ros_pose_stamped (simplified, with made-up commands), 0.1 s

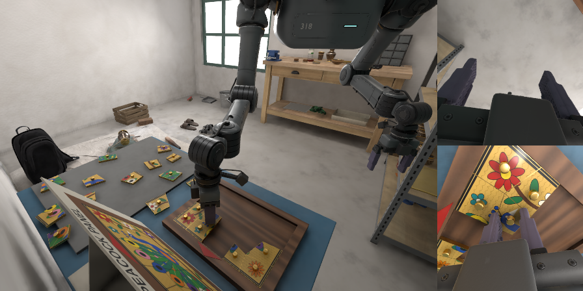R 494 -330 35, 0 1 -100, -96 -27 0, 29. L 200 276 52, 0 0 -100, 0 -100 0, 94. Base. Camera 901 -246 496, -86 -12 -49, -14 99 0
right_pose: {position: {x: 0.4936, y: -0.3301, z: 0.0349}, orientation: {x: -0.797, y: 0.604, z: 0.003, w: 0.003}}
right_gripper: {position: 0.0288}
left_pose: {position: {x: 0.1998, y: 0.2757, z: 0.0525}, orientation: {x: -1.000, y: 0.000, z: 0.000, w: 0.000}}
left_gripper: {position: 0.0940}
base: {forward: 0.0000, left: 0.0000, turn_left: 0.000}

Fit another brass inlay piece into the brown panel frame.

right_pose: {position: {x: 0.4931, y: -0.3314, z: 0.0403}, orientation: {x: -0.797, y: 0.604, z: 0.003, w: 0.003}}
left_pose: {position: {x: 0.1998, y: 0.2756, z: 0.0525}, orientation: {x: -1.000, y: 0.000, z: 0.000, w: 0.000}}
base: {forward: 0.0000, left: -0.0002, turn_left: 0.000}
